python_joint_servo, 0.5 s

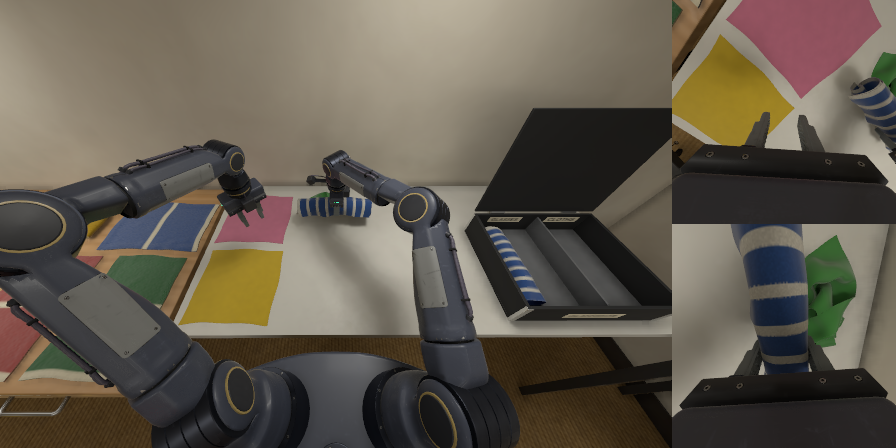R joints -12 72 26 43 -51 71 -53, 675 -1 78, 20 0 -98, 98 -1 20, 57. L joints 26 30 40 87 -42 72 64, 516 255 182, 9 0 -100, 64 -76 6, 40. Torso joints 496. Base. Head 0 49. Camera 53 1 687, 66 0 -75, 0 -100 0
right.servo_j([-0.202, 1.249, 0.460, 0.749, -0.896, 1.242, -0.918])
right.gripper.move(0.057)
left.servo_j([0.453, 0.525, 0.699, 1.521, -0.730, 1.261, 1.110])
left.gripper.move(0.040)
torso.move(0.496)
base.move(0.000, 0.000, 0.000)
head.move(0.001, 0.851)

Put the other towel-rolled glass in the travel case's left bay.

right.servo_j([-0.204, 1.186, 0.461, 0.811, -0.879, 1.265, -0.885])
right.gripper.move(0.053)
head.move(-0.002, 0.850)
